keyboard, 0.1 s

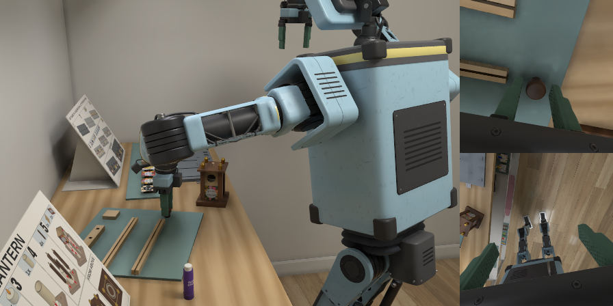R 229 87 1487, 0 100 0, 80 0 60, 110. L -181 544 1105, -1 100 0, 12 0 99, 37. Base. Camera 578, 0 31 95, 100 -1 0

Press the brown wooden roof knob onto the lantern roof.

L> x36
